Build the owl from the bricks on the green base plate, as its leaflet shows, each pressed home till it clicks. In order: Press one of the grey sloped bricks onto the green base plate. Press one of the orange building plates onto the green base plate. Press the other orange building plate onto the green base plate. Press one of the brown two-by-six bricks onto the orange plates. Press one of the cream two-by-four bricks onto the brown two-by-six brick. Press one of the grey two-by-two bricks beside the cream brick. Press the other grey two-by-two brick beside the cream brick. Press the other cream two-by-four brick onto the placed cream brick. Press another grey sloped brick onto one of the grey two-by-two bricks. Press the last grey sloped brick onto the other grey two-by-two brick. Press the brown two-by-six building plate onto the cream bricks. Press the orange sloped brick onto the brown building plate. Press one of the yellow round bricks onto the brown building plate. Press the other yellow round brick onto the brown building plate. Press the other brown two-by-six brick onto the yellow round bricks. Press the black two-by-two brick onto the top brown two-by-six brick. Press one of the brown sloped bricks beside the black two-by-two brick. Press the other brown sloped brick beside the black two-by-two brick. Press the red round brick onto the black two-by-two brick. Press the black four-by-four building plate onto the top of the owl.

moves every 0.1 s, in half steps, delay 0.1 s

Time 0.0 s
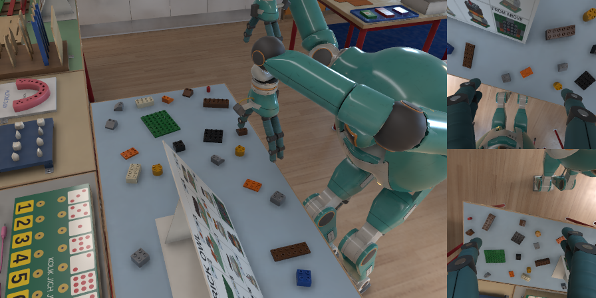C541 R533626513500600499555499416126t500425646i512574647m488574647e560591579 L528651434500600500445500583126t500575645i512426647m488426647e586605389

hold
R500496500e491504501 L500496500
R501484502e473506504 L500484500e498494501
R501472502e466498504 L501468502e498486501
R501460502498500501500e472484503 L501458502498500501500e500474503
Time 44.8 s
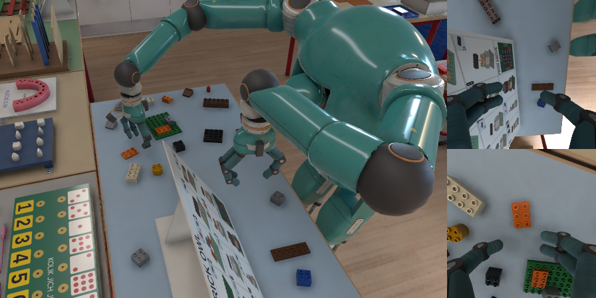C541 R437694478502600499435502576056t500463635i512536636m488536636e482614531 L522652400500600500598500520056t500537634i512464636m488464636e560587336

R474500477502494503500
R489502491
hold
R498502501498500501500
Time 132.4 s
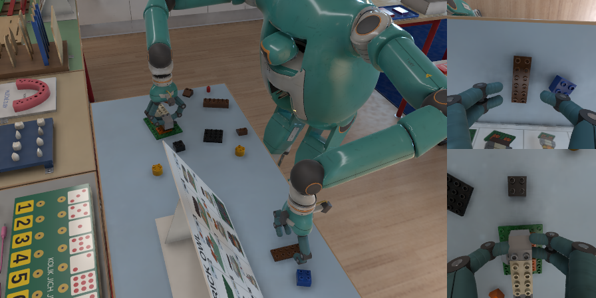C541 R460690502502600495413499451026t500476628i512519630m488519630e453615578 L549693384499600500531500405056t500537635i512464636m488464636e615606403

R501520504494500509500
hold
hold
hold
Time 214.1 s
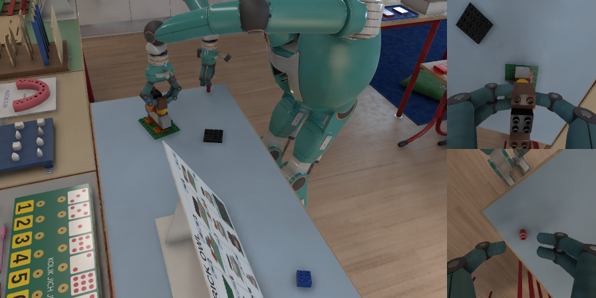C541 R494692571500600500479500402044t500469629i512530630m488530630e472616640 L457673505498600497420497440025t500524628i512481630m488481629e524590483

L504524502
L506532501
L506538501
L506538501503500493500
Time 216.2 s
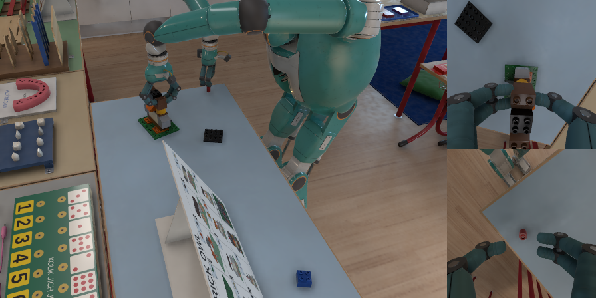C541 R494692571500600500479500402044t500469629i512530630m488530630e472616640 L456674505498600496420496440025t500523628i512481630m488480630e524591484

L503504500
L507504500
L504504499
L500506500
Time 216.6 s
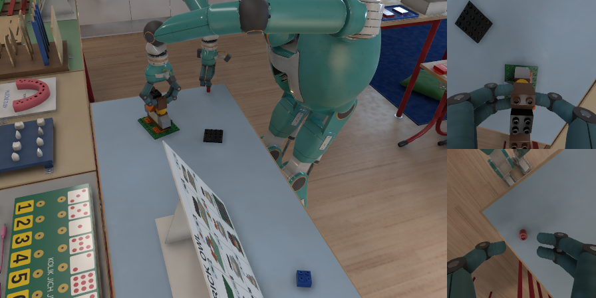C541 R494692571500600500479500402044t500469629i512530630m488530630e472616640 L457674505498600496420496440025t500523628i512481630m488480630e524590483

L500514500
L500524500
L503532500
L503538500
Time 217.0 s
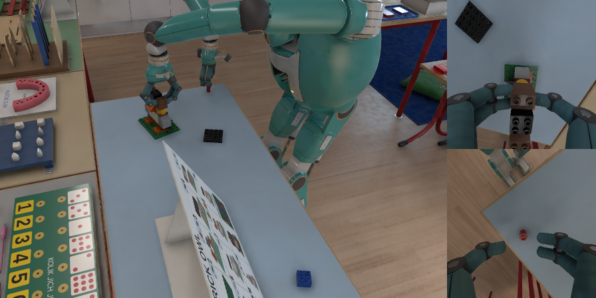C541 R495692571499600500479499402044t500469629i512530630m488530630e472616640 L457674505498600496420496440025t500523627i512481630m488480630e524591484

L503538500504500492500
L503538500506500488500
L503536500503502490500t500485496
L503536500501502494500
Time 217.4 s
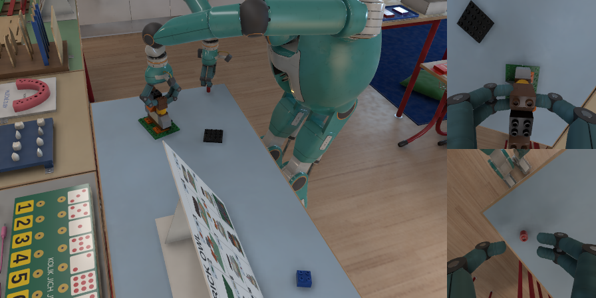C541 R495693571500600500479500402044t500469629i512530630m488530630e472616640 L457675505502600500420501440025t500522624i512480629m488480629e523594485

L503536500500500497500
hold
L504532502
L504520502
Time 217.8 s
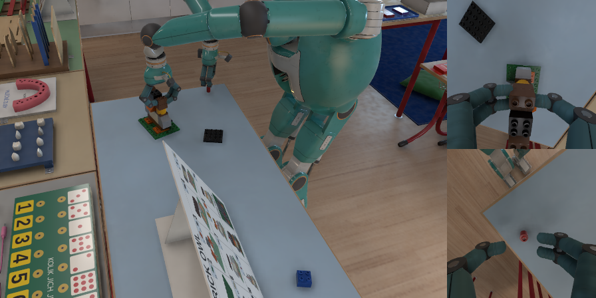C541 R495693571500600500479500402044t500469629i512530630m488530630e472616640 L457675505502600500420502440025t500522624i512480629m488480629e523594485

L504506502
L503500500
L503496500499498498500
L500496500496490498500
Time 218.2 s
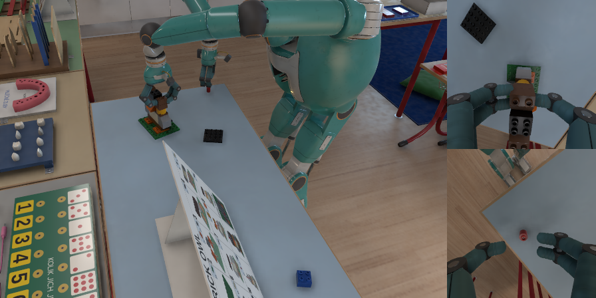C541 R494693571500600500479500402044t500469629i512530630m488530630e472616640 L457674505503600500420503440025t500523626i512481630m488480630e523593484

L496498498494484499500
L496500498496486498500
hold
hold
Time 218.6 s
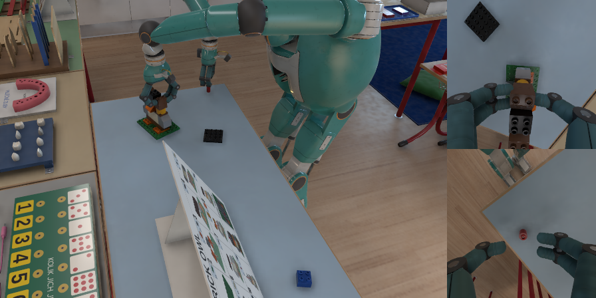C541 R494692571500600500479500402044t500469629i512530630m488530630e472616640 L456673505504600498426502433025t500523627i512480631m488480631e523593487

hold
Lt500485493i500515492
hold
L502504499
L502504499500498500500
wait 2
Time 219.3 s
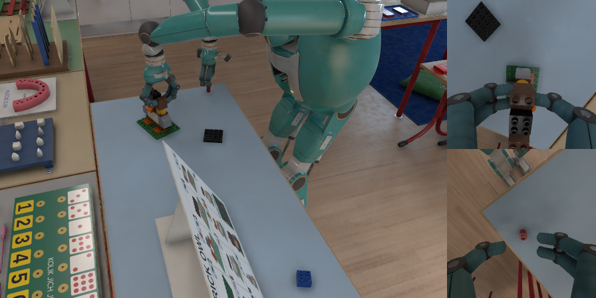C541 R494692571500600500479500402044t500469629i512530630m488530630e472616640 L457674505504600498427501432025t500523627i512480631m488480631e523593486

hold
L500498500499496498500
L498496501499492498500
hold
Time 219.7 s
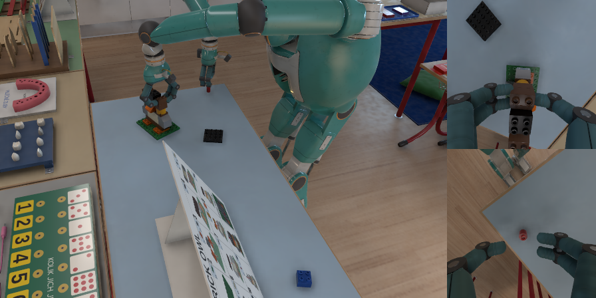C541 R494692571500600500479500402044t500469629i512530630m488530630e472616640 L456673505504600497429501430025t500523627i512480631m488480631e523593487

L500502503
L501504502
L500508500
L502516499
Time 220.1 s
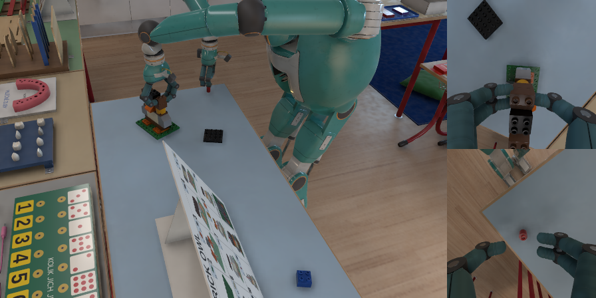C541 R494692571500600500479500402044t500469629i512530630m488530630e472616640 L456674505504600497429501430025t500523627i512480631m488480631e523594487

L503524500
L506530501
L506536501500500497500
L504536499504500492500
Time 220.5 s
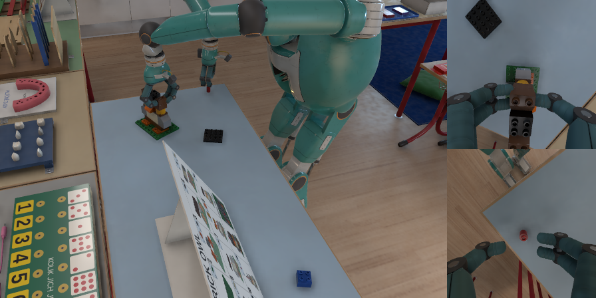C541 R495692571500600500479500402044t500469629i512530630m488530630e472616640 L456674505503600498429501429025t500523625i512481630m488480629e523594487

L504534499509500489500t500485497i500515494
L506534501506500491500
hold
hold
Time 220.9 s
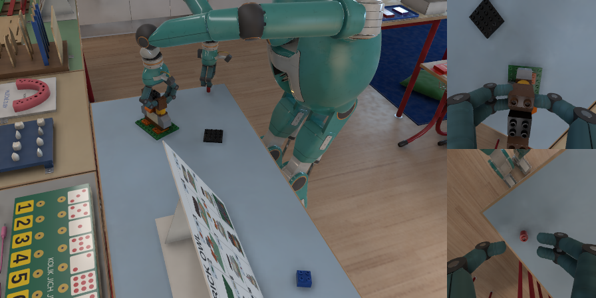C541 R495693571500600500479500402044t500469629i512530630m488530630e472616640 L456675505507600502430506429025t500522624i512480630m488480629e522597488

L506520501496502501500t500493499i500508497m500508497
L504508499492502503500t500500499i500501500m500501500
L503506500494500502500t500501499i500499500m500499500
L502504499t500502500i500497500m500497500
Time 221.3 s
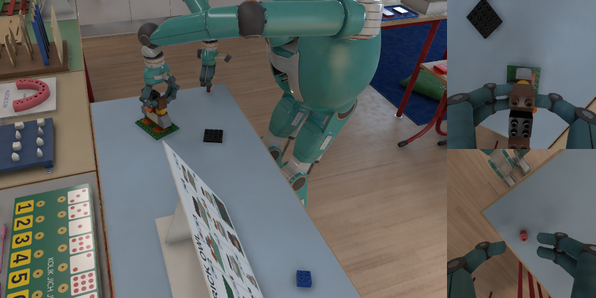C541 R494693571500600500479500402044t500469629i512530630m488530630e472616640 L456675505505600499429502430027t500524624i512479630m488479630e523595486

Lt500503502i500496500m500496500
Lt500506502i500492500m500493500
L500500500t500507503m500493500
Lt500505504m500495501
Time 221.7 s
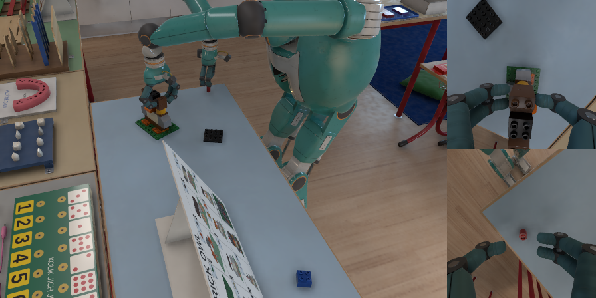C541 R494692571500600500479500402044t500469629i512530630m488530630e472616640 L456675505505600498429502429039t500529626i512473630m488473630e523595487

Lt500501503
Lt500500502
hold
Lt500500501
L501498502
L501476502
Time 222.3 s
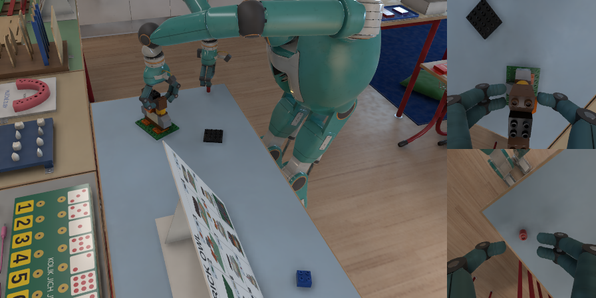C541 R494692571500600500479500402044t500469629i512530630m488530630e472616640 L457674505505600498429502429043t500531629i512471630m488470631e523594487

L500452500
L500452500
L498466497497500500500
L484484477482502496500
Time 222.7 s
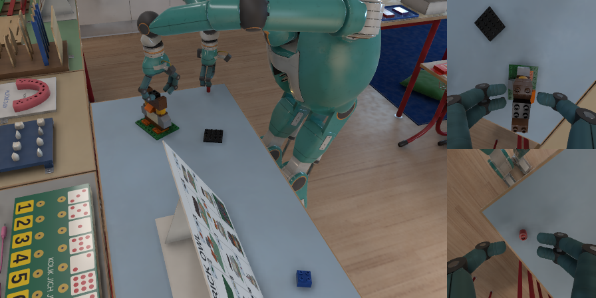C541 R494692571500600500479500402044t500469629i512530630m488530630e472616640 L456665505504600497429501429043t500531629i512471630m488470631e523589486

L472498461468502493500
L479504471474502494500
L490502485485502496500
L497508492
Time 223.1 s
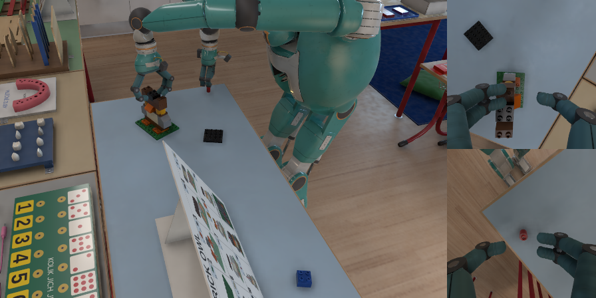C541 R494693571500600500479500402044t500469629i512530630m488530630e472616640 L452664498508598480428492431043t500531629i512471630m488470631e520596499

L499518498
L500522500498500501500
L501526502
L503530500
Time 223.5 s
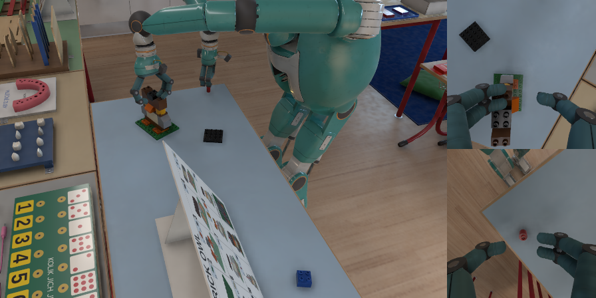C541 R494692571500600500479500402044t500469629i512530630m488530630e472616640 L452667498508597479428491431042t500531629i512471630m488472627e520598500

L504536499m500498504
L502538499m500496506
L500536497m500493510
L501532494i500500501m500491511
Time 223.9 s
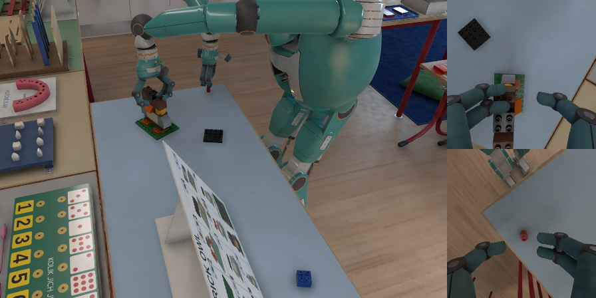C541 R495693571500600500479500402044t500469629i512530630m488530630e472616640 L453669499508598480428492431040t500531630i512471630m488477623e520599500

L501530494m500489512
L498520494m500488513
L497508492i500499501m500486513
L497486495m500486512
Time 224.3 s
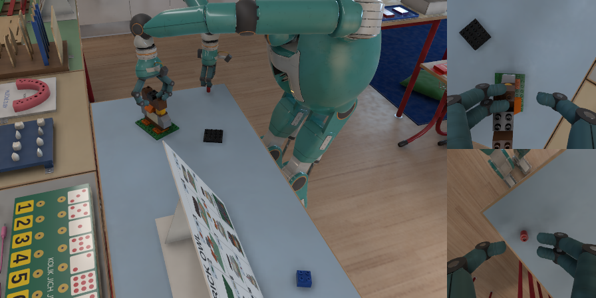C541 R495693571500600500479500402044t500469629i512530630m488530630e472616640 L452668498508598480428492431041t500531630i512471631m488474628e520599500

L497468495m500487510
L499472498m500489506
Lm500500499
Lm500507494
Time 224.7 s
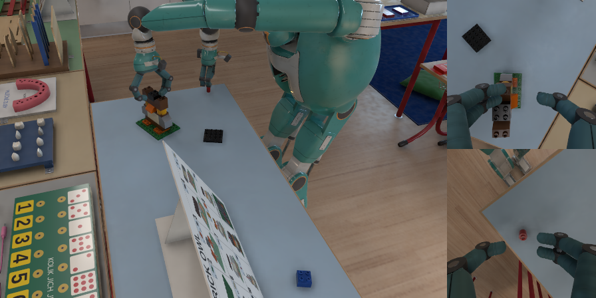C541 R494692571500600500479500402044t500469629i512530630m488530630e472616640 L452663498508597479428491431048t500531630i512470631m488462637e520595499

Lm500508494
hold
Lm500503498
Rt500506500i500495500m500495500 L505498497m500501499
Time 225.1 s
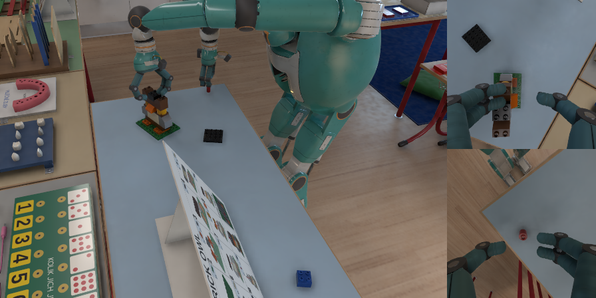C541 R494692571500600500479500402044t500469629i512530630m488530630e472616640 L452663498508597479428491431044t500531630i512470631m488470631e520595499

R500502500 L515496490503500500500
R499504498i500495500 L527490476504500502500e516446437
Rt500503500i500495500m500495500 L545482463506500501500e530430417
R500504500i500495500m500495500 L558476451507502503500
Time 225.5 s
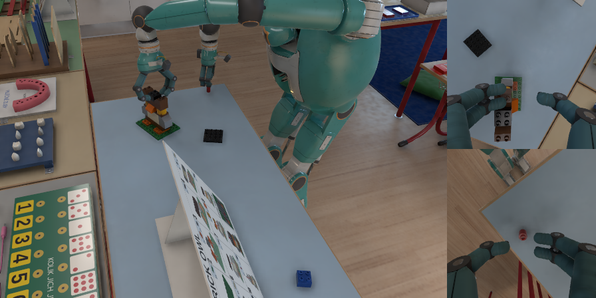C541 R494693571500600500479500402033t500475629i512524630m488525630e472616640 L458660493507598481428492431043t500531630i512470631m488470631e524584487

R500504500t500497500i500495500 L576470438510502503500
R498508497i500495500m500496500 L591466428512502504500
R499518496i500495500m500496500e499504491 L599472422512502504500
R500528497i500495500m500496500 L602478420512502504500
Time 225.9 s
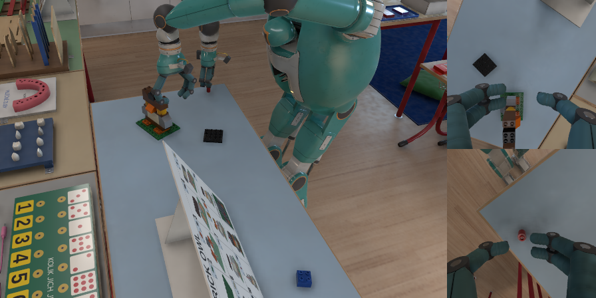C541 R494695571500600500479500402030t500472629i512519630m488520630e472617639 L476654477503599488427494432043t500531630i512470631m488470631e541569462

R499530498i500495500m500496500 L601484421511502502500
R500530500i500495500m500496500 L597494423513504501500
R500520500i500495500m500496500 L583498434511502502500e595494437
R500512500i500495500m500496500 L567500445508502501500e576494458
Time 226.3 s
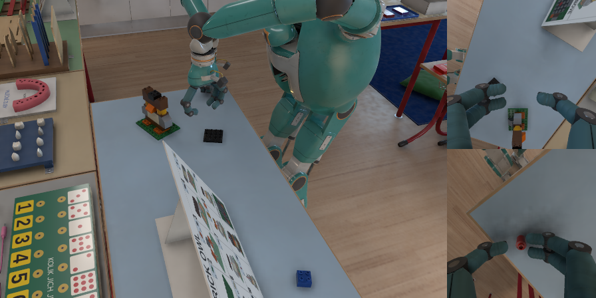C541 R494701570500600500479500402025t500472629i512513630m488515630e472620639 L497652461500600497426498433043t500531630i512470631m488470631e564565444

Ri500495500m500496500 L543500464e551496476
Ri500495500m500496500 L525502480503500500500
Ri500495500m500496500 L510500490
Ri500495500m500496500
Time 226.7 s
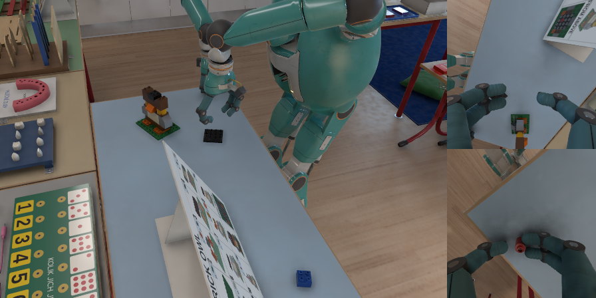C541 R494701570500600500479500402020t500472629i512507631m488511630e473620639 L504652456499600500426499433043t500531630i512470631m488470631e572565440

Rm500496500 L500500500
Rm500496500
Rt500493503m500496500
R499500498500498500500t500495502i500499499m500500499
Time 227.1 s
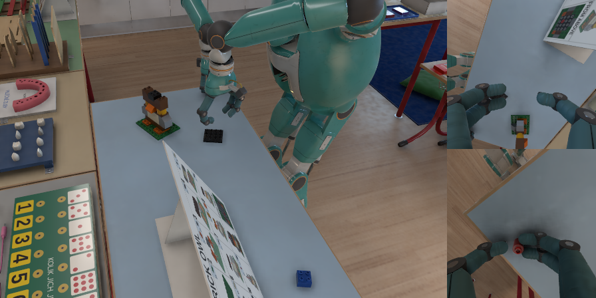C541 R494701570500600500479500402017t500471630i512504630m488506630e473620639 L504652456499600500426499433043t500531630i512470631m488470631e572565440

R500498490500496500500t500498499i500500501m500498500
R503496476502490499500t500501498i500500501
R503492456502482499500i500500501m500498501
R502488434500476500500
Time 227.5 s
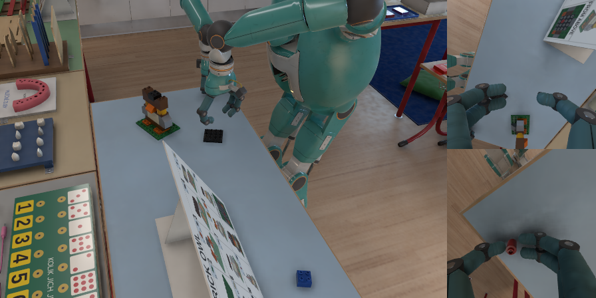C541 R494700565500600500487500401019t500469629i512504631m488505630e471621633 L504652456499600500426499433043t500531630i512470631m488470631e572565440

R506484412500468500500i500500499
R507480397500460500500
R508482387500456500500t500497504i500499499m500499500
R508486387500456500500t500501503i500497498m500497498
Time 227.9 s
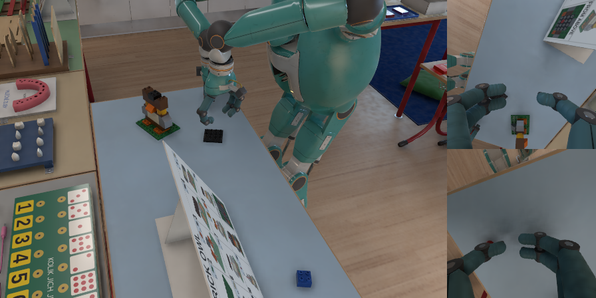C541 R495697543500600500516500401019t500468630i512504630m488504631e469623611 L504652456499600500426499433043t500531630i512470631m488470631e572565440

R508490384500456500500t500501499i500500501m500499500
R509492385500456500500i500501500m500501500
R509496388500458500500t500500498e525492394
R506500395500460500500i500501500e531490402
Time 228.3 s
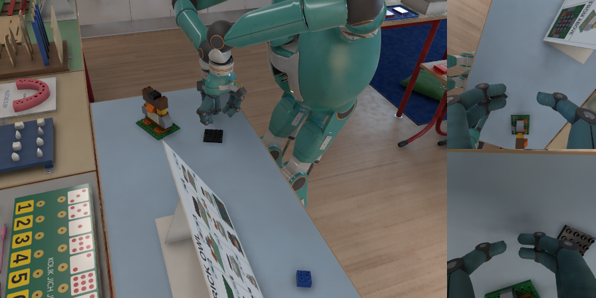C541 R497695518500600501547501412017t500469629i512504630m488504630e473622586 L504652456499600500426499433043t500531630i512470631m488470631e572565440

R506500412499466498500
R504498430497474500500
R504500453498482501500t500498503i500498499m500498499
R502500472498488501500t500502502i500496498m500496498
